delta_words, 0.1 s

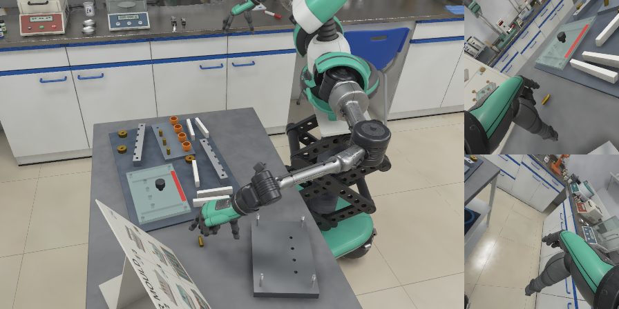R 47 638 1676, 0 100 0, -100 0 2, 96, tips 15 -12 123, 21 106 124, 4 106 125, -13 107 122, -28 104 102. L -25 799 703, -9 100 2, 99 9 -13, 72, tips 15 12 123, 15 -106 124, 6 -43 75, -10 -40 66, -22 -39 59. Base. Camera 844, 2 61 79, 100 -3 0

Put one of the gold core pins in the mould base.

R right 0 L left 7 up 4 near 2 ccw 4 tipright 1 close 11t500489502i500505501m500500501r500500499l500499500 B500500500
